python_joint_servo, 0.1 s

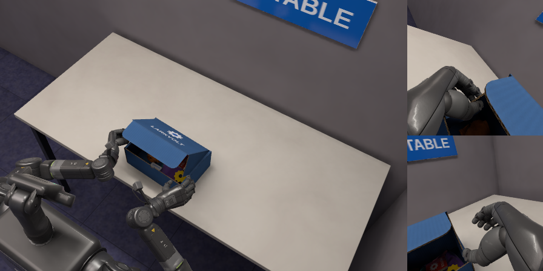R joints 31 31 -48 140 -26 -98 110, 456 -142 1017, 78 33 -54, 54 -78 32, 53, tips 15 13 124, 21 81 126, 4 81 125, -13 82 122, -28 83 110. L joints 41 32 -58 117 -25 -90 152, 555 160 968, 90 -30 -31, -31 -95 0, 0, tips 16 -38 124, 22 -52 125, 4 -52 125, -13 -49 121, -27 -48 109. Torso joints 283. Base. Camera -141 -565 2297, 52 29 -81, 54 -84 4
right.servo_j([0.546, 0.537, -0.839, 2.450, -0.446, -1.708, 1.912])
right.gripper.move(0.053)
right.move_thumb(0.015, 0.013, 0.124)
right.move_index(0.021, 0.081, 0.126)
right.move_middle(0.004, 0.081, 0.125)
right.move_ring(-0.013, 0.082, 0.122)
right.move_little(-0.028, 0.083, 0.110)
left.servo_j([0.708, 0.560, -1.004, 2.036, -0.431, -1.575, 2.661])
left.gripper.move(0.000)
left.move_thumb(0.016, -0.038, 0.124)
left.move_index(0.022, -0.052, 0.125)
left.move_middle(0.004, -0.052, 0.125)
left.move_ring(-0.013, -0.049, 0.121)
left.move_little(-0.027, -0.048, 0.109)
torso.move(0.283)
base.move(0.000, 0.000, 0.000)

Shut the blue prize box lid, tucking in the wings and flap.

right.servo_j([0.612, 0.561, -0.828, 2.476, -0.332, -1.718, 1.785])
right.gripper.move(0.063)
right.move_thumb(0.015, 0.006, 0.124)
right.move_index(0.021, 0.087, 0.126)
right.move_middle(0.004, 0.087, 0.125)
right.move_ring(-0.013, 0.087, 0.122)
right.move_little(-0.028, 0.090, 0.109)
left.servo_j([0.709, 0.560, -1.004, 2.035, -0.426, -1.573, 2.659])
left.move_thumb(0.017, -0.053, 0.118)
left.move_index(0.020, -0.043, 0.122)
left.move_middle(0.004, -0.048, 0.123)
left.move_ring(-0.012, -0.047, 0.119)
